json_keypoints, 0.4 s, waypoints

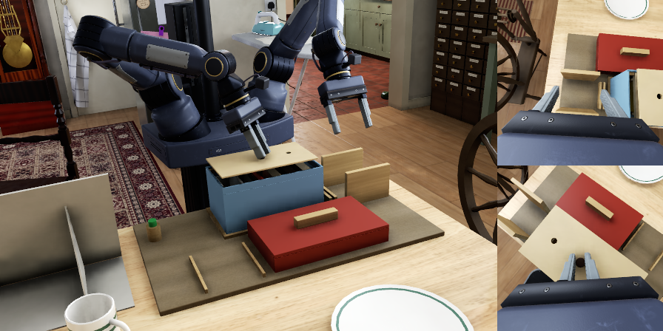R 551 -126 938, 37 24 -90, 57 -82 1, 17. L 571 125 951, 52 -7 -85, -14 -99 -1, 80. Camera 1518 -647 1364, -83 41 -39, 47 88 -7
{"right": {"points": [506.6, -155.2, 1045.6, 540.0, -111.0, 937.6, 561.2, -141.2, 938.1]}, "left": {"points": [507.8, 133.6, 1053.2, 563.7, 75.9, 951.0, 577.6, 175.0, 951.6]}}

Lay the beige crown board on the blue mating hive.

{"right": {"points": [506.8, -154.5, 1041.4, 540.5, -111.9, 933.4, 557.9, -135.2, 933.5]}, "left": {"points": [508.4, 133.4, 1052.9, 564.3, 75.7, 950.7, 578.2, 174.8, 951.3]}}
